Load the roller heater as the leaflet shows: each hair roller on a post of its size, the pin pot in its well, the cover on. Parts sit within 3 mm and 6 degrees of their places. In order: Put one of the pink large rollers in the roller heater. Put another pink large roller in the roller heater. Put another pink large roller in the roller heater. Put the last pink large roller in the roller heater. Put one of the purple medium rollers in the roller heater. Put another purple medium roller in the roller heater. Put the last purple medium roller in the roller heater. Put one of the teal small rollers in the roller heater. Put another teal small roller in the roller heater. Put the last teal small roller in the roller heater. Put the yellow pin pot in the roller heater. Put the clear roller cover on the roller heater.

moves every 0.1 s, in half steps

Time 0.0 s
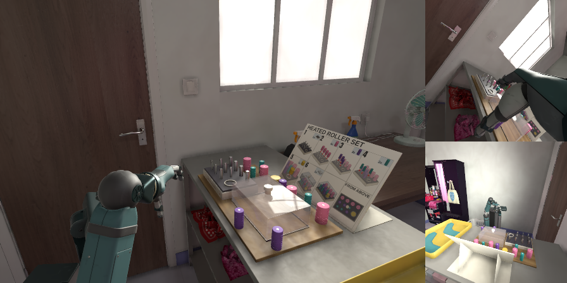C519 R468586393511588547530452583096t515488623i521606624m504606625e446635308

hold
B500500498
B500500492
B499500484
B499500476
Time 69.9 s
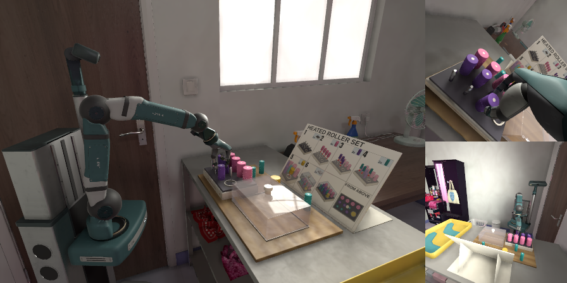C519 R508608485496600498591504542020t515522624i515569625m506545563e407534434

hold
R510472493502504500500m500499505
R521446487504510500500i500501500m500500506
R541438474508520500500m500500506
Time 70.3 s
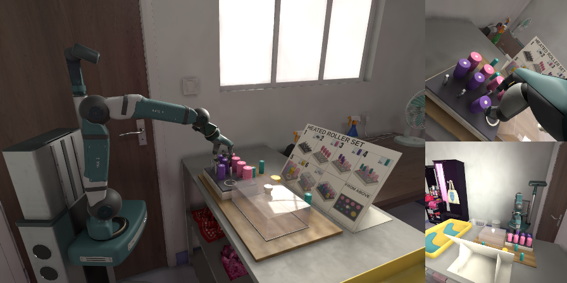C519 R510602483496600499592504539020t515522624i515570625m506544567e406534434

R556452465514530499500m500500506
R568470456516534497500m500499505
R572484454516536497500
R574494452518536495500m500500502
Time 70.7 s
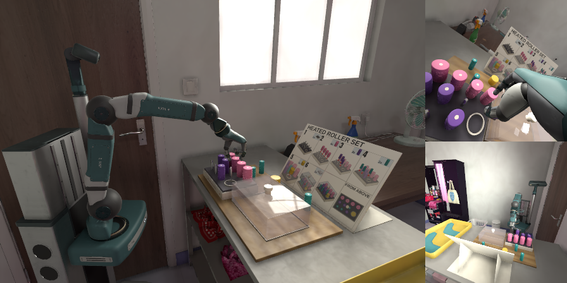C519 R524595475499599512599500514020t515522624i515571625m506543573e411535435

R574500450518534495500i500501500
R573504448518534495500
R577508448518534495500
R577514448520534493500m500500501
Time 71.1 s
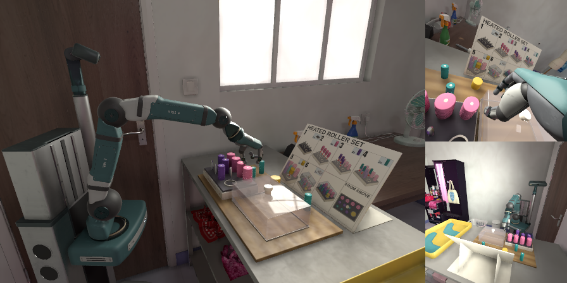C519 R540596466506597524599497489021t515522624i515572625m506544574e420536436

R577518448520534493500
R579520446520534493500
R581524446520532493500
R581526446522532491500
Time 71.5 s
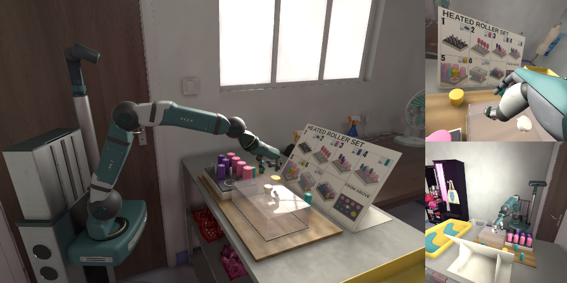C519 R556600456517592535594496466021t515522624i515572625m507543574e431539435

R581526446522532491500
R583530444524532491500
R585534444523532489500
R583538446523530489500
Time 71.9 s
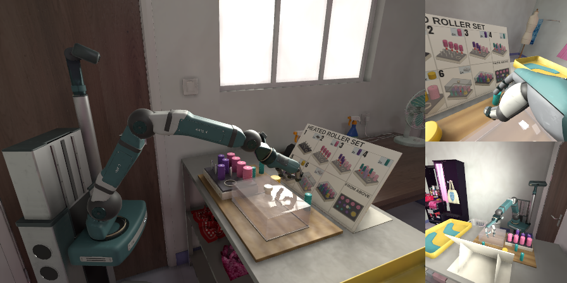C519 R574606446531584544584497445021t515522624i515572625m507543574e443545433

R579538446521528489500
R564536457518522491500
R544530468512514493500
R523518483506508496500
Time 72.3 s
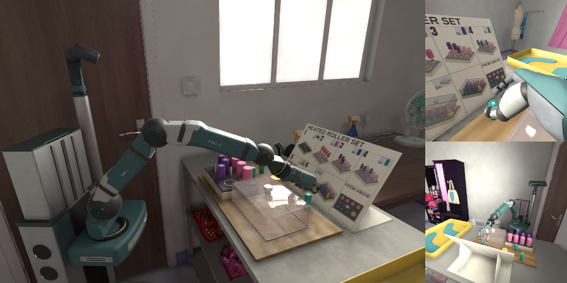C519 R586612438541577548576500435021t515522624i515572625m507543574e454553431

hold
hold
hold
R500516498t500502500i500498500
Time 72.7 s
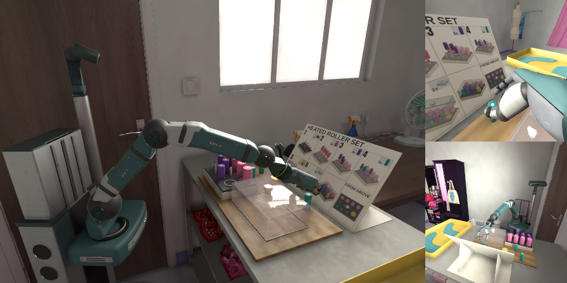C519 R586613438542577548575500434021t515522624i515572625m507543574e454553431

R500530498t500503500m500500499
R500534500t500504500i500497500m499500500
R500522500t500510500i500490500
R500510500t500502500i500497500
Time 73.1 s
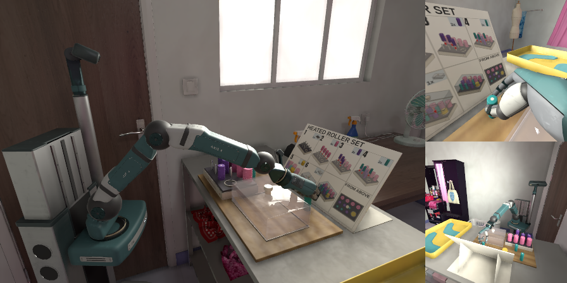C519 R586618438542577548575500434014t515527624i515568625m506543574e456554431

R500504500t500502500i500498500
Rt500501500i500499500
Rt500507499i500493499m501500498
R500496500t500512497i501488497m501500497
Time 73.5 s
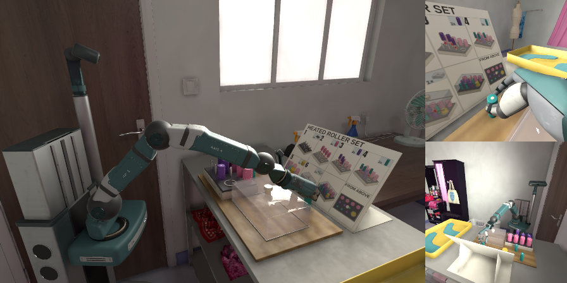C519 R586619438542577548575500434010t515529624i515565625m506543573e456555431

R496470502t501512497i502488497
R488440509500498500500t501513496i502487496m500500497
R471416522500496500500m500500497
R454412534500494500500m500500497
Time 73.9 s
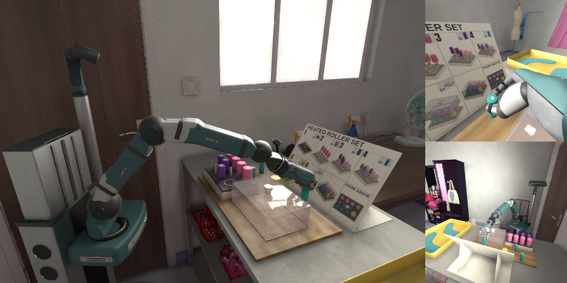C519 R582606441542577549576500435009t515530624i515564625m507544569e451551431

R438420547500492500500m500500497
R429432558500490500500
R421444564500488500500m500500497
R417454568500488502500
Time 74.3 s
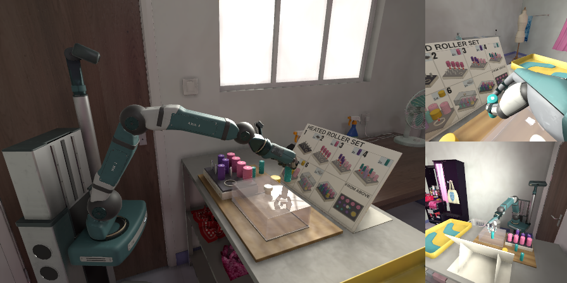C519 R567593452539576552580499441009t515530624i515564625m507544566e437542434

R413462569500486502500m500500497
R414470571500486502500
R410476573500484500500
R410480575500484500500m500501498
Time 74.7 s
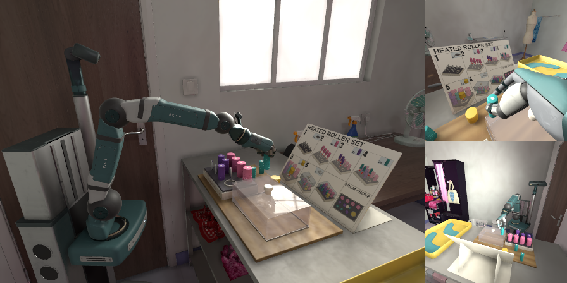C519 R549587466533576555586499449009t515530624i515564625m507544564e421536435

R410484577500482502500
R410488577500482502500
R408494577500480502500
R408496577500480502500
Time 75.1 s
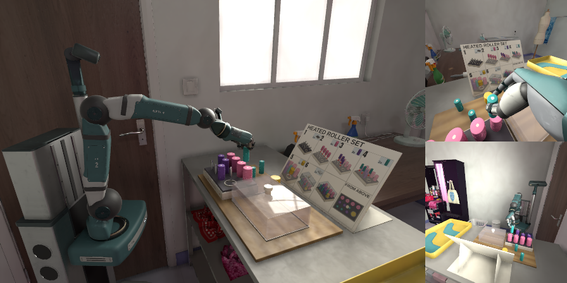C519 R533585479527577558591499458009t515530624i515564625m507545562e408534434

R408502577500478502500
R408506577500478502500
R408510577500476500500
R410514577500476500500
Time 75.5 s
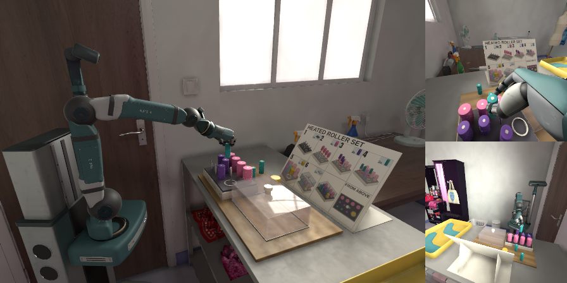C519 R515586493518577561596499473009t515530624i515564625m507545562e397534430

R412524575500476502500
R417532568500478502500
R439536553502484502500
R462536536502490502500
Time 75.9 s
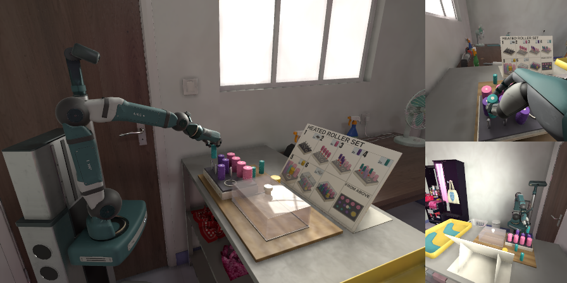C519 R499591506509577564599500486009t515530624i515564625m507545562e393534427

R481524519500494500500
R492510508
hold
R498500502500500502500
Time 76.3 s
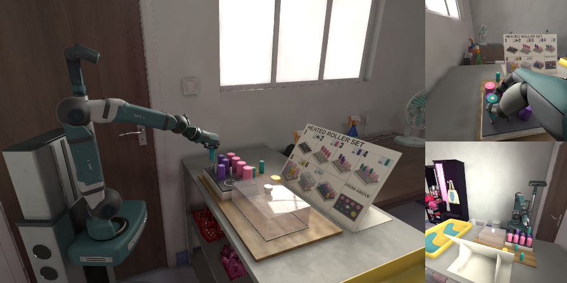C519 R497594508507577564599500489009t515530624i515564625m507545562e393534427

hold
hold
R500502500
R500504502
R500508504
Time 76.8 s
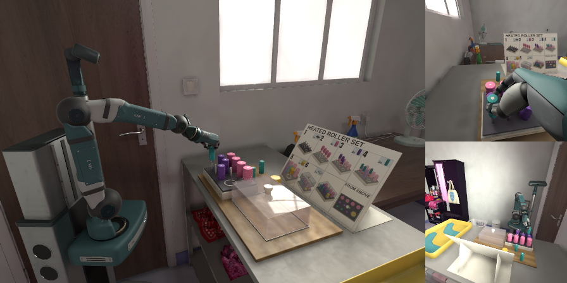C519 R497595508507577564599500489009t515530624i515564625m507545562e393534427

R500510502
R500512500
R498510500
R500506500
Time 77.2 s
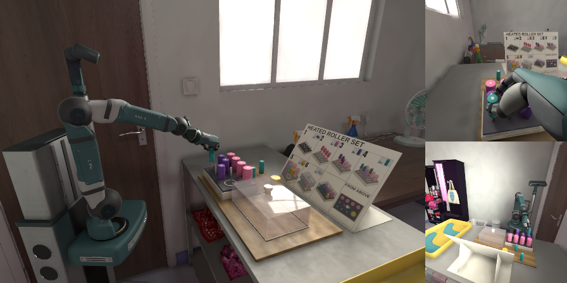C519 R497597508507577564599500489009t515530624i515564625m507545562e394534428

R500502500
hold
hold
R500516500
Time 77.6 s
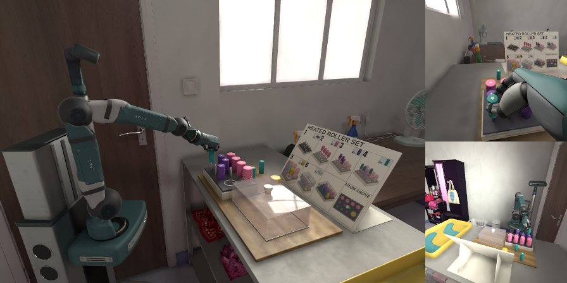C519 R497597508507577564599500489009t515530624i515564625m507545562e394534428

R500532500
R500544500
R500546500t501509498i501491498
R500538500t500503499i500497499
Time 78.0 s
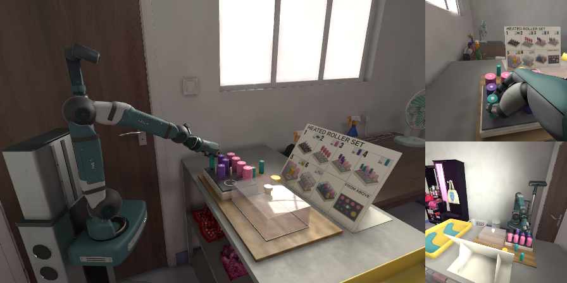C519 R497605509507577564599500489009t515530624i515565625m507545562e397534429

R500522500t500499500i500501500
R498510498t500497500i500503500
hold
hold
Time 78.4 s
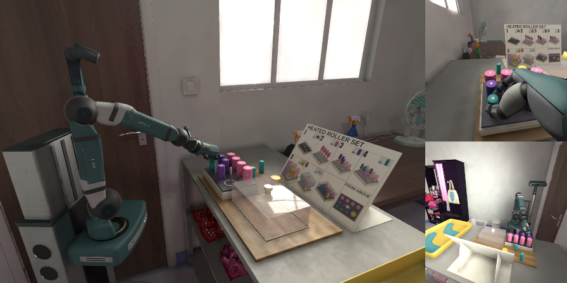C519 R496608508507577564599500489014t515527624i515568625m507545562e398534430

Rt500499500m500499502
R502494500t500498500m500499506
R504470502i500501500m500498507
R510444501t500496500i500503500m500499507
